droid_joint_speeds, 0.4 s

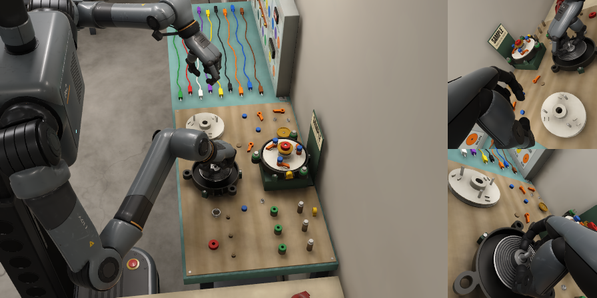R joints 14 28 -50 120 16 -71 22, 451 7 43, 0 0 -100, 76 65 0, 11, tips 16 27 108, 26 65 110, 6 45 63, -14 43 56. L joints -10 58 3 140 64 -71 -1, 438 255 160, 0 -1 -100, -77 64 0, 16, tips 17 -24 107, 26 -69 109, 6 -44 75, -13 -41 67. Torso joints 725. Base. Camera 367 -922 1148, 7 67 -74, 99 -10 1

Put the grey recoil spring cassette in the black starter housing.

[-0.04, -0.01, -0.04, -0.11, -0.05, 0.13, -0.01, 1.00, 0.000, 0.000, 0.000, 0.000, 0.000, 0.000, 0.000, 0.000, 0.000, 0.000, 0.000, 0.000, 0.00, 0.00, 0.00, 0.00, 0.00, 0.00, 0.00, 0.83, 0.000, 0.000, 0.000, 0.000, 0.000, 0.000, 0.000, 0.000, 0.000, 0.000, 0.000, 0.000, 0.000, 0.000, 0.000, 0.000]
